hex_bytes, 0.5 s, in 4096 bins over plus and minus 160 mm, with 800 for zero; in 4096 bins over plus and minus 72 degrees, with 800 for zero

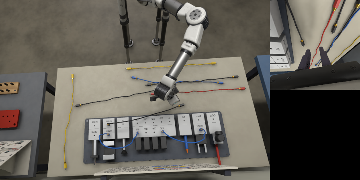R 175 1016 320, 38 90 20, -46 0 89, 28. Base. Camera 1110, -4 94 33, 100 4 0

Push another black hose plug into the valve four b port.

7097148F785572D88EBFC800800800
